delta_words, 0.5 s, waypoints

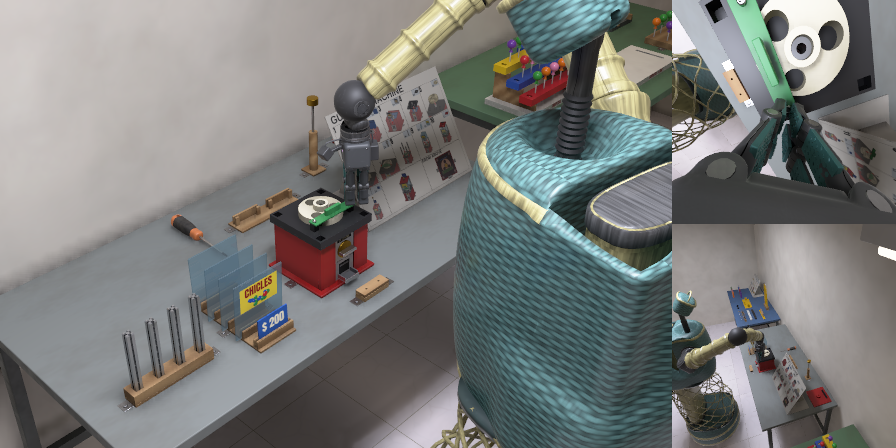R 42 1008 1636, 2 100 0, -12 0 99, 8. Base. Camera 1191, 0 55 83, 100 0 0

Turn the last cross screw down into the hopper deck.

R left 7 down 1 near 14 cw 64 close 8 B500500500
